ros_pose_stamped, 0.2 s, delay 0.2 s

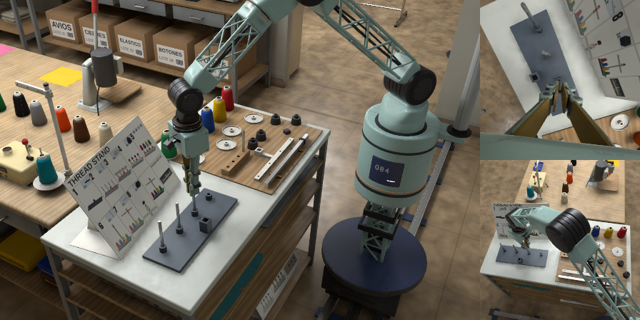R 747 -499 133, 0 1 -100, -47 -88 0, 8. Camera 1784 256 1155, -71 -40 -58, -48 88 0
pose: {position: {x: 0.7468, y: -0.4989, z: 0.1330}, orientation: {x: -0.970, y: 0.245, z: 0.001, w: 0.002}}
gripper: {position: 0.0084}

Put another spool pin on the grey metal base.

pose: {position: {x: 0.7469, y: -0.4988, z: 0.1256}, orientation: {x: -0.970, y: 0.244, z: 0.000, w: 0.002}}
gripper: {position: 0.0000}
